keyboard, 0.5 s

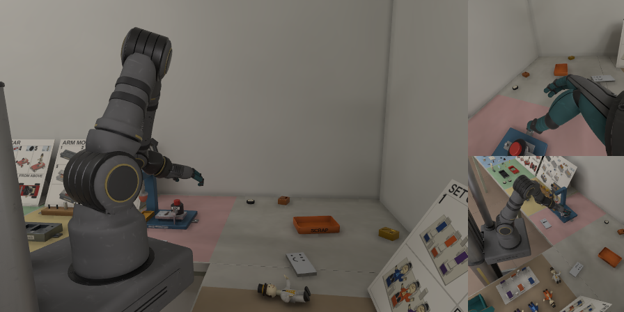R -153 268 978, 5 62 78, 99 7 -12, 64, tips 13 1 104, 18 78 105, 3 77 105. Base. Camera 443, 0 19 98, 100 2 0

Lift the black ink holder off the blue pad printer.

> a45 f62 w19 k2 e1 l3
